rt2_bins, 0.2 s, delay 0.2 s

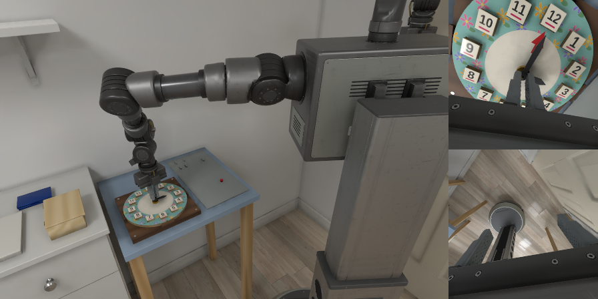R 452 -362 486, 0 0 -100, 0 -100 0, 110. L 234 653 64, 0 1 -100, 66 -75 0, 9. Camera -621 376 755, 86 -1 -50, -3 -100 -4

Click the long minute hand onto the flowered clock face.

0 128 128 128 128 128 128 0 128 128 135 128 128 128 233
